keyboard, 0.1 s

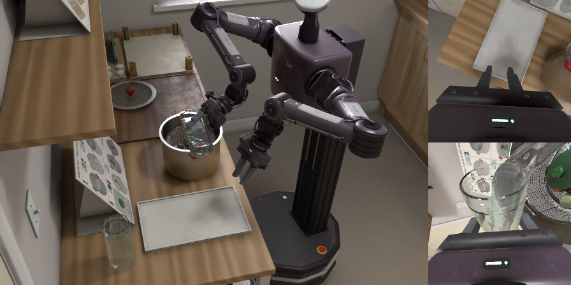R -64 1045 1302, -73 41 -55, 31 91 27, 76. L 93 1102 1130, -45 85 -28, -52 0 85, 34. Base. Camera 1263, 0 64 77, 100 -1 0

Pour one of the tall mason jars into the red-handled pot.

R> a1 k1 e1 l1 x10
